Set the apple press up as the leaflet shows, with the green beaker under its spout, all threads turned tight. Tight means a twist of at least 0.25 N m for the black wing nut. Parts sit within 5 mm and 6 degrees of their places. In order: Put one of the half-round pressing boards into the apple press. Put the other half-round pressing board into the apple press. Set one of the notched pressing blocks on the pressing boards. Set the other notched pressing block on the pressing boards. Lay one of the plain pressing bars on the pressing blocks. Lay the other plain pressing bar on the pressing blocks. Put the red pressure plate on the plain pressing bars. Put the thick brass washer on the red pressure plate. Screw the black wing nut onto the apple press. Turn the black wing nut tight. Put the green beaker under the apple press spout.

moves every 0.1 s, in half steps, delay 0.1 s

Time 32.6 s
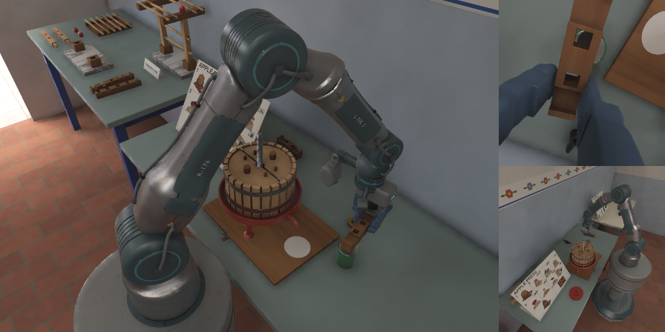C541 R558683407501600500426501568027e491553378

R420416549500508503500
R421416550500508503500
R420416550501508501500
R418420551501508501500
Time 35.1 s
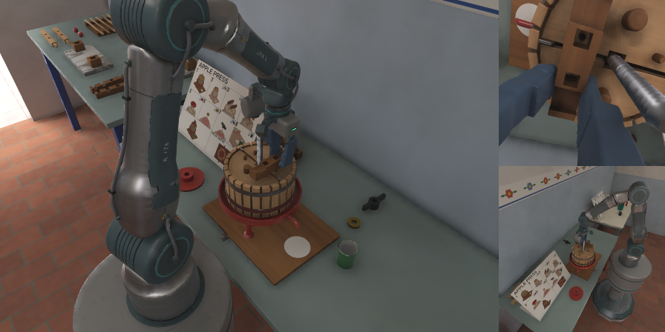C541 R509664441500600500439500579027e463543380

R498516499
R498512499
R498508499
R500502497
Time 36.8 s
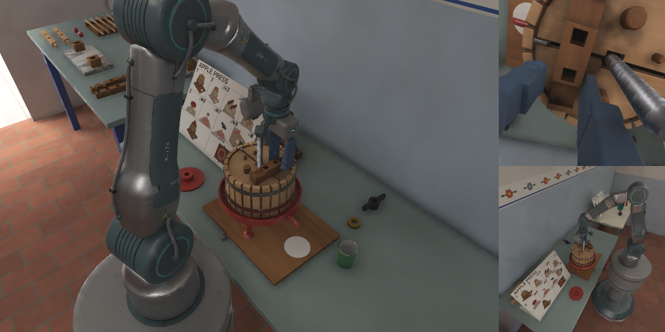C541 R509662442500600500439500579038e462543380

R500398497
R500394497
R503416510500506500500
R508452529502518501500
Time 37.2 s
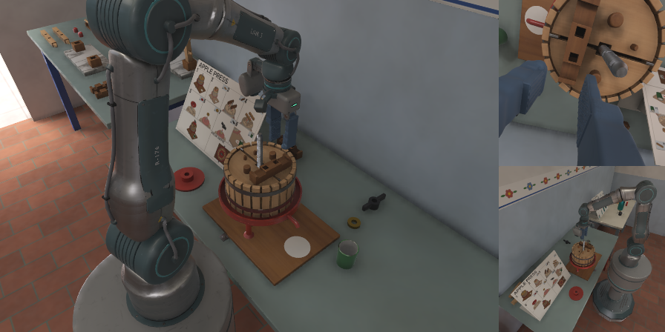C541 R509644442500600501439500579038e458541373

R517496558504534501500
R525532583506550502500
R531552600508560502503
R532560606510564502500
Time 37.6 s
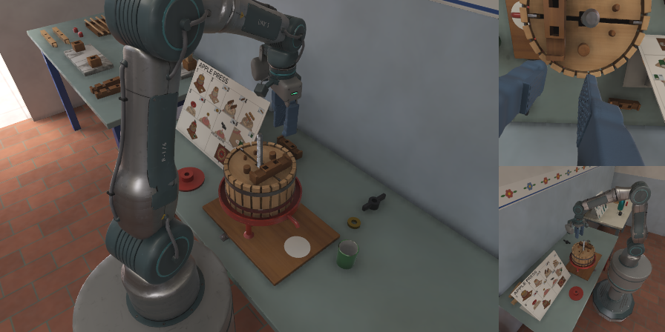C541 R513646458500600504468496595038e464545384

R533562607512566502500
R531562607514566503500
R531562608514566505500
R531560610514564506500
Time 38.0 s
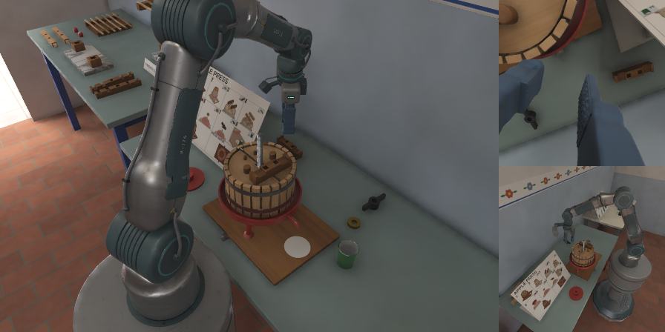C541 R519657477500600510508490599041e471551397

R534562609513564508500
R534562607513566509500
R532564605512566510500
R531564605513564509500
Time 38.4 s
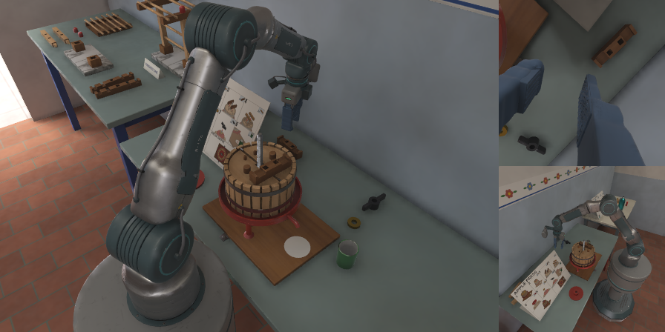C541 R526670499500599516551486585041e480564413

R527576592513554508500
R522596570511542507500
R517610548508530506500
R512616532506520505500
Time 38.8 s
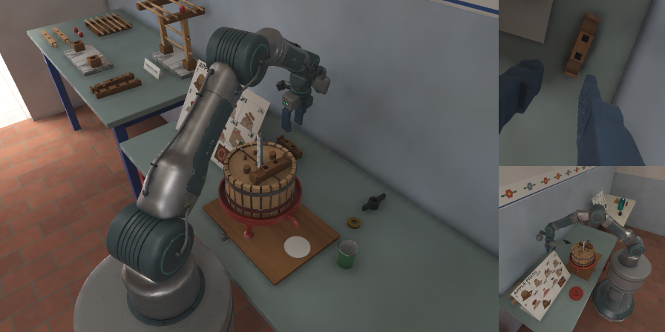C541 R532691518501597522580486559041e488585430

R507604521505512504500
R503580510503508500500
R500546503
R500518497
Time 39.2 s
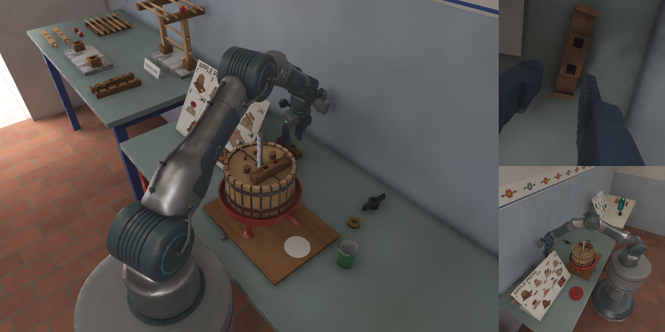C541 R533708521501597524583486553041e491595435

R499502497
R499498497502500501500
hold
hold
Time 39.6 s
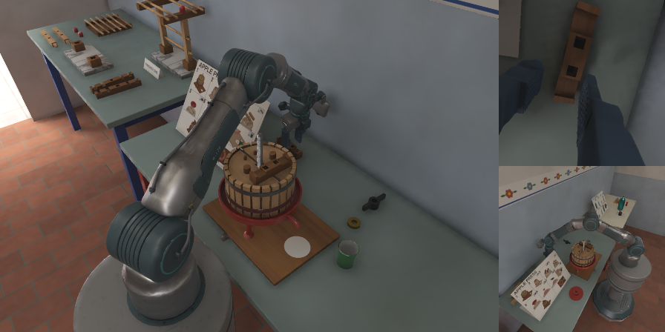C541 R533709521501597524583486553041e491596435

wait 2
R501496496
R501494496
R501494496
hold
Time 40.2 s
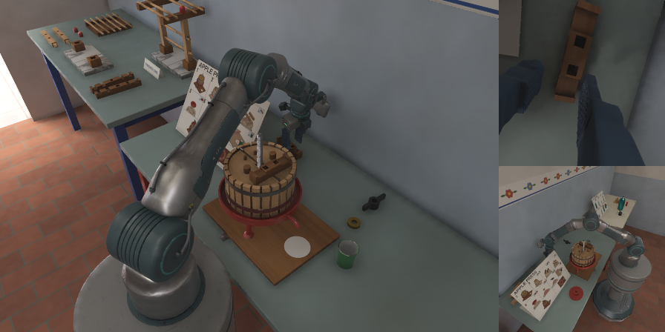C541 R533708521501597524583486553041e491595435

hold
R506514499
R510534502
R510550502500502500500
R504550501
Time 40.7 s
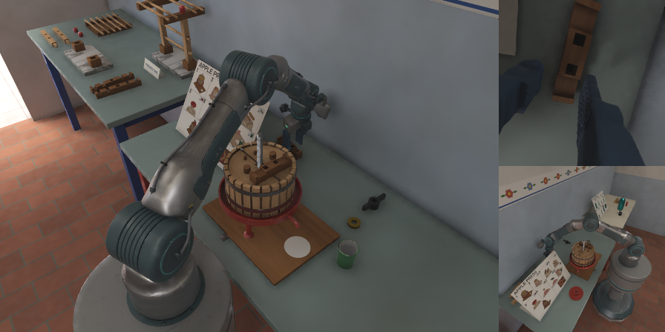C541 R534713521501597524583486553041e493600437

R499538497
R496524495
R496510495
hold
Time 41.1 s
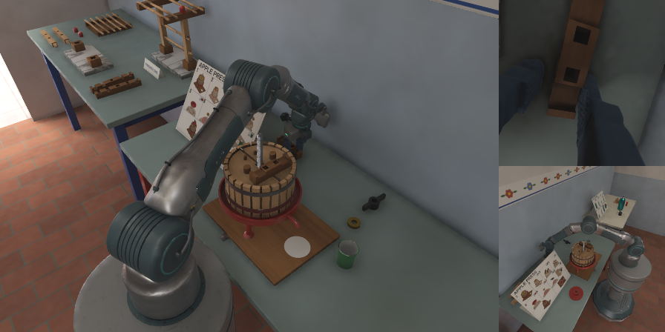C541 R534721521501597524584486553041e493604438

hold
R501496498500500500460
hold
hold
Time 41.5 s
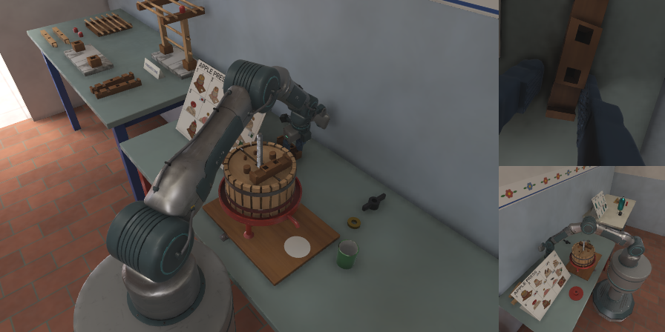C541 R534721521501597524584486553041e493604438

hold
hold
hold
hold
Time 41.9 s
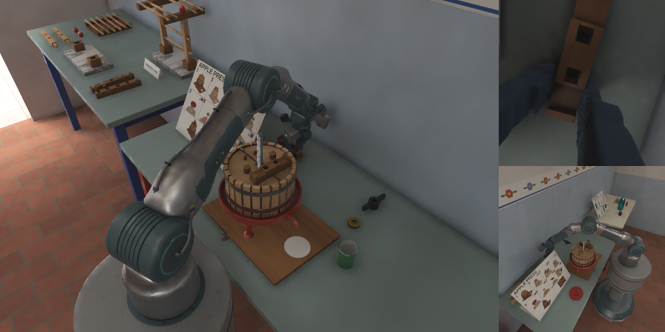C541 R534721521501597524584486553027e493604438

hold
R496482492
R492466487
R490442483
R489428480500498500500
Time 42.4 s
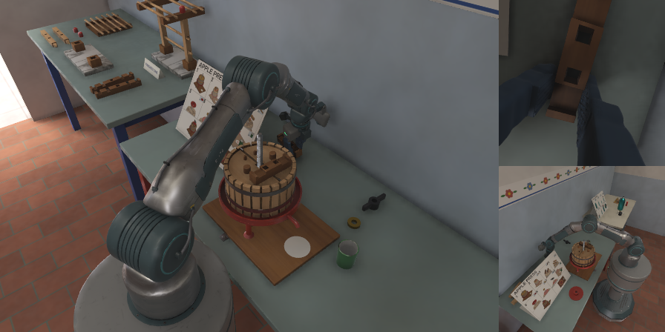C541 R533717519501597524584486553027e493601437

R492406483499494497500
R494392484499490497500
R495382487498490496500
R498380486497490498500
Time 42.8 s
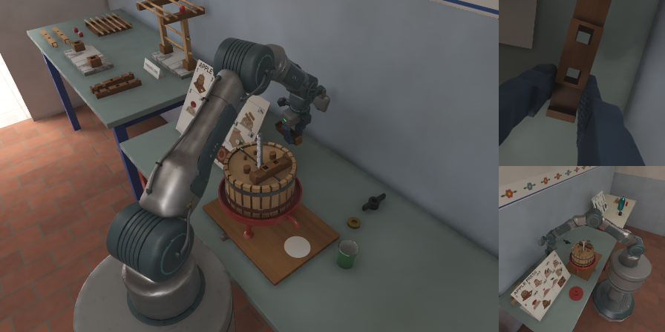C541 R532696516502597524581484557027e488585430

R497380488498488496500
R497380488498486496500
R493384486498486496500
R493386486498482496500
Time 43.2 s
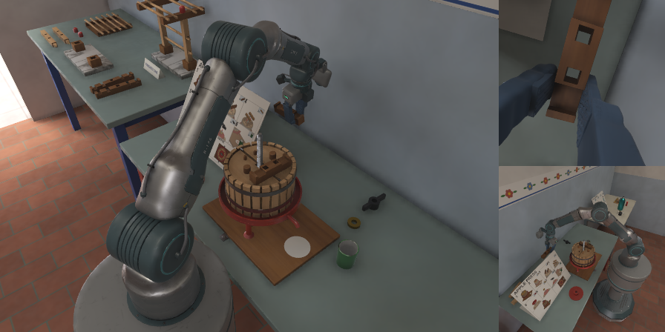C541 R531672514503597523575483564027e484574423

R491392483498476493500
R491396480497468492500
R488404475496462490500
R488412476497458490500
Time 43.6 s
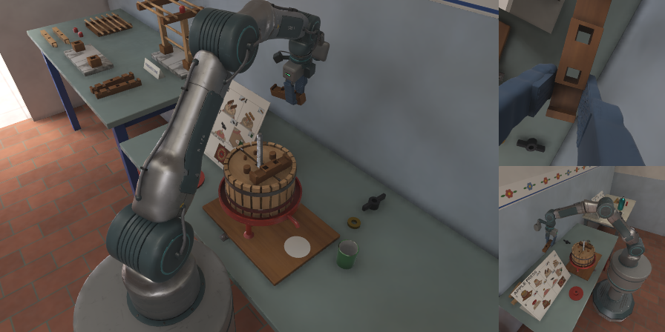C541 R529652511504597522558480579027e480566416

R489434481499466491500
R492456486499476494500
R495480491
R498490496500496500500
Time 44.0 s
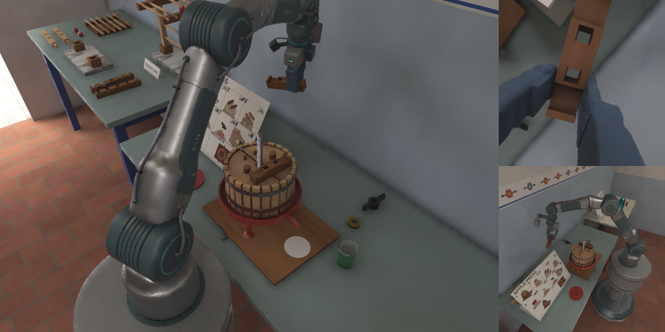C541 R528642508504598522542478588027e478563413

hold
hold
R500498496500500500500
R497498493499494498500
R492498488498484496500
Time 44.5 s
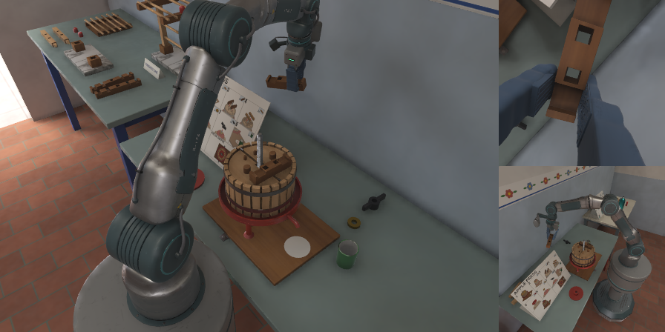C541 R528642508504598522542479588027e478563413

R485500480499466492500
R478502470497446486500
R473504462495430483500
R469504459494424481500
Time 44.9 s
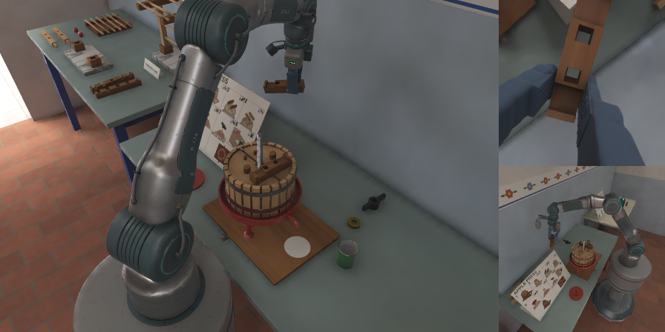C541 R525643505504598521520478596027e476560410

R469504460493422482500
R469504460493422481500
R470504459492422482500
R470506459492422482500
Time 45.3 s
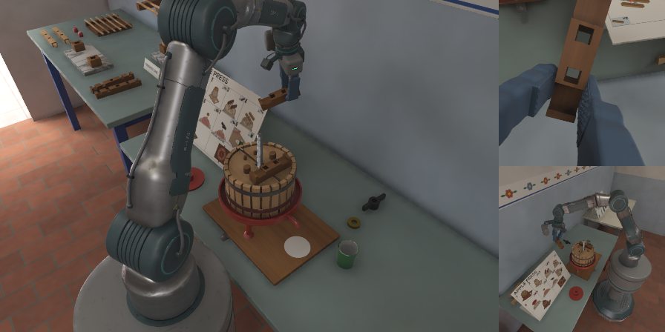C541 R518645496507598520458484589027e470553402

R470506459492422482500
R468506459492420484500
R469504458491420483500
R469504458490422483500
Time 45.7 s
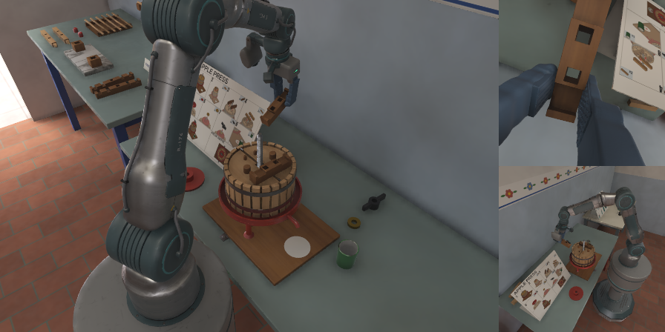C541 R513646490508598519420495560027e466550398

R469504460491422482500
R468506458490422484500
R469506457489420484500
R469504458489420485500
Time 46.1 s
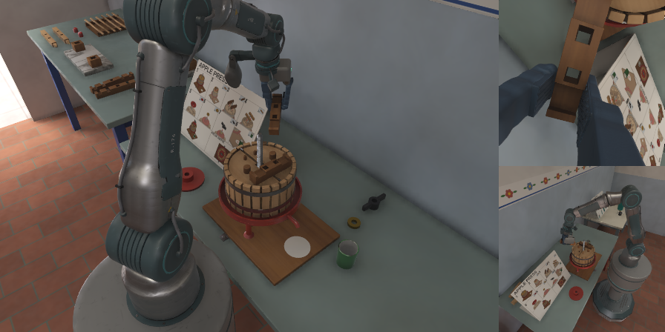C541 R506648481510598518400509501027e461546390

R469504459489422485500
R470506460489422485500
R468506460489422485500
R469506457488420484500
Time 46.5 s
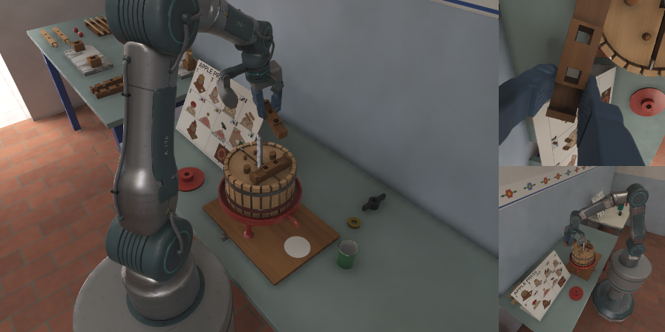C541 R501649474511598517413517454027e458544386

R470504457488420486500
R471504459487422484500
R470506460487422485500
R469506460488422486500
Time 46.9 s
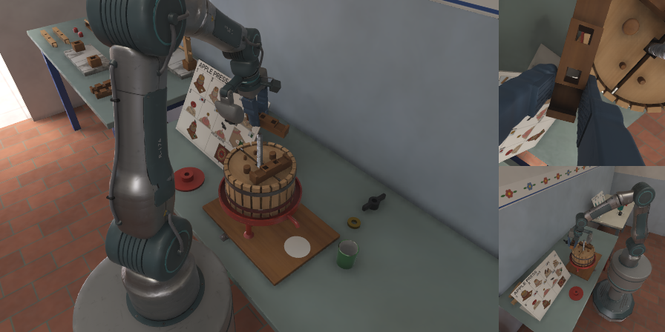C541 R494651465513598515459519411027e454542378

R469506458487422488500
R468504460487420487500
R468504458487420485500
R469504460487422487500
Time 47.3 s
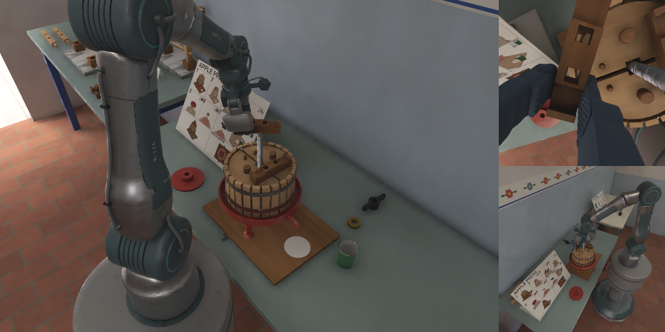C541 R488653458514598514508513401027e451540373

R471506461486430489500
R477510470488442491500
R491514473492460494500
R509522472
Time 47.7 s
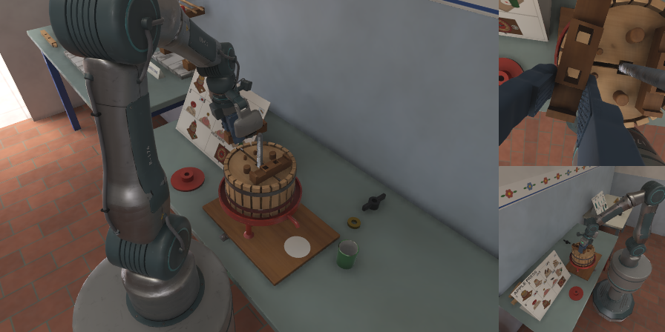C541 R483655451515598512554502416027e449540368

R521526468
R528524468500500500500
R521514473
R510504485
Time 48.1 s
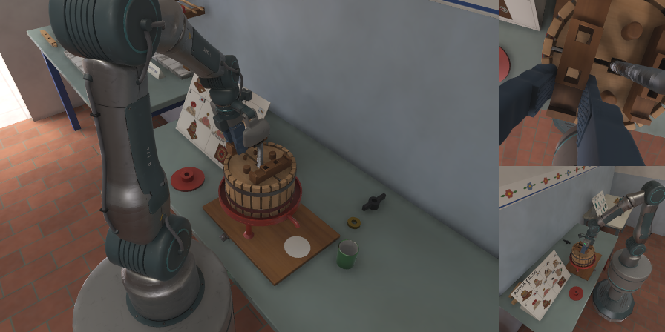C541 R487660445515598512562500421027e449539367

hold
R498498499501500498500
hold
hold
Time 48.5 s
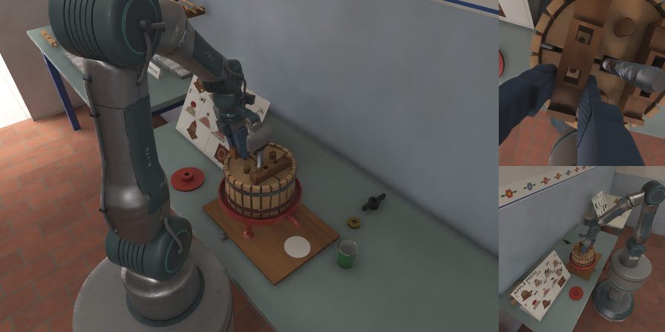C541 R487661444516598512562500421027e449539367

R500504497500498500500
R500510497
R500512497
R500510497
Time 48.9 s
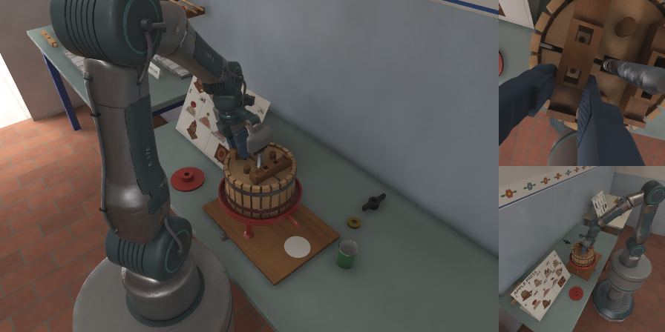C541 R487663444515598512562500422027e450540368

R500510497
R500512497
R500514497
R498516496
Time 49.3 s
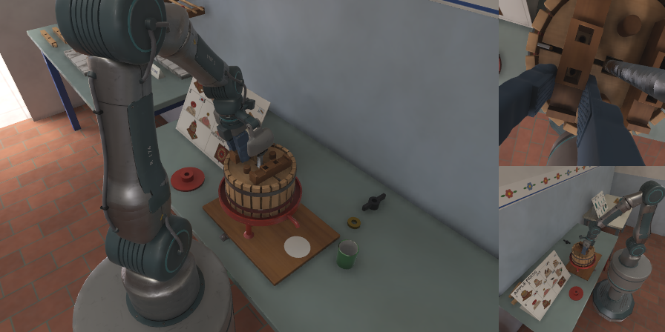C541 R487665444516598512562500422027e451540370

R500514497
R498508499
hold
hold
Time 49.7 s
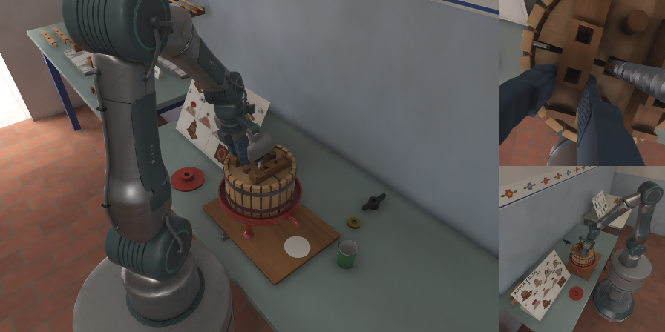C541 R487668444515598512562500422027e451540372

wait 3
R500500497
hold
hold
R500500497500500500511
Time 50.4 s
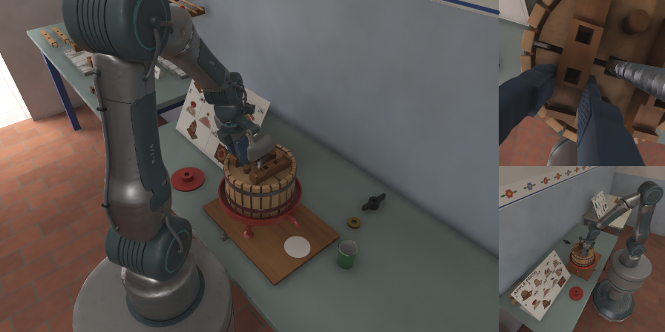C541 R487668444515598512562500422027e451540372

hold
hold
hold
hold
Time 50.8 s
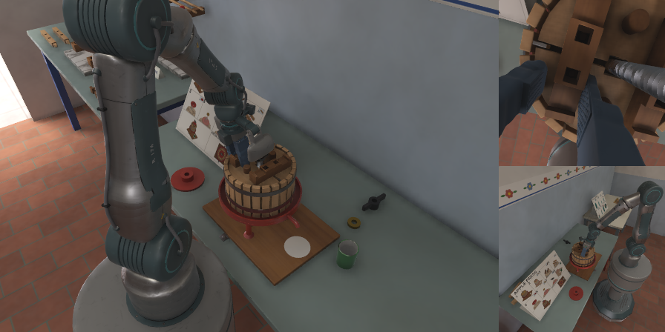C541 R487668444515598512562500422038e451540372

hold
R500496497
R501494496
R502484494
R502470494
R501448496
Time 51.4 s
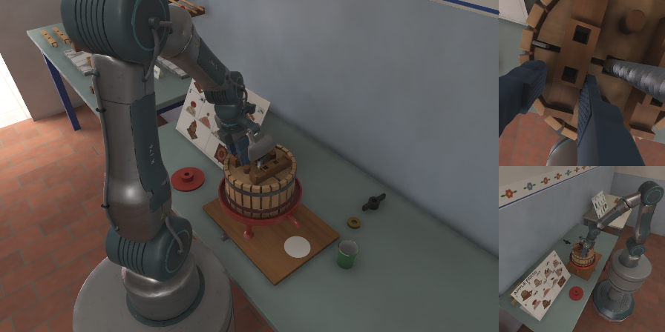C541 R488667443515598512562500422038e451540371

R500424497
R498404499
R498394499
R507404503499504502500
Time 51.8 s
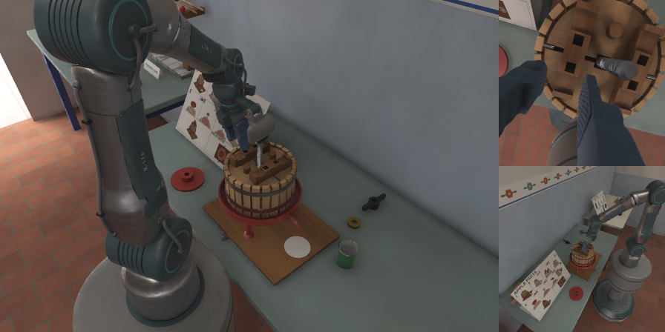C541 R488651443515598513562500422038e447539362

R524426512499514504500
R549452529499528507500
R576474545503542510500
R595488556502554511500
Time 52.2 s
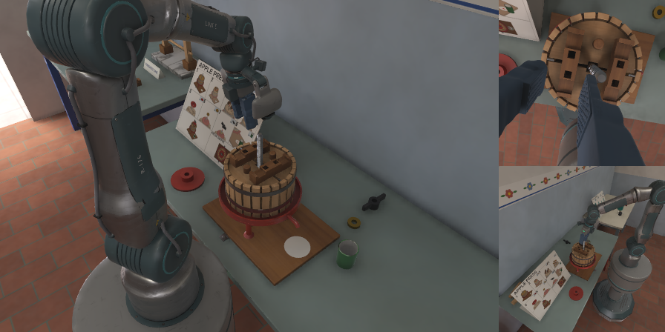C541 R497637449513599510548503412038e449539363

R603498558502558513500
R603504560502560512500
R601508560502560509500
R601510558500560508500
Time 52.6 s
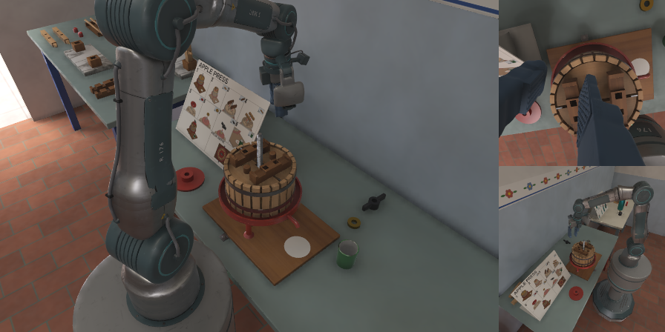C541 R518638461508600506508506400038e462544382

R602510558499558508500
R604510559500558508500
R603510559499560506500
R600510557497558507500
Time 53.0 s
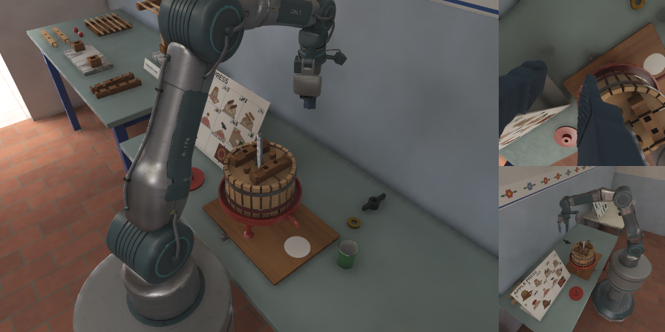C541 R538640474503600503466504406038e479555399

R593508554498554505500
R577506545499546503500
R553504531501532502500
R529500516500518500500
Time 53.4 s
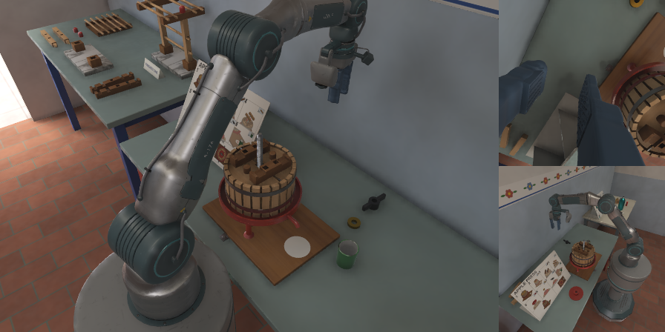C541 R555642483500600500438500422038e492570411

R511498504
hold
hold
hold
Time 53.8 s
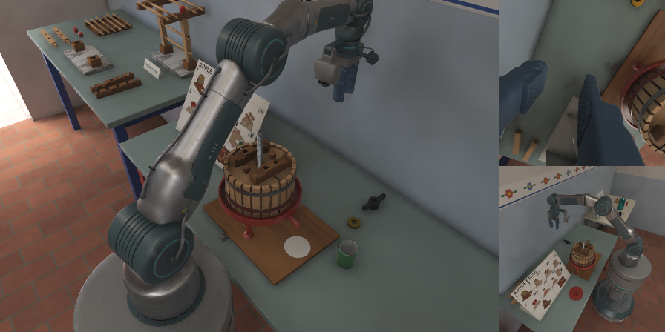C541 R556642484500600500435500424038e494571413

hold
B500504500
B500511500
B499520500
B499529500
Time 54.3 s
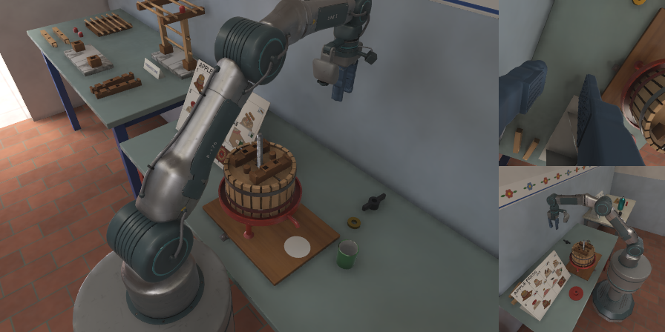C541 R555642486500600500435500424038e493571414

B498537500
B498545499
B498551499
B498558499
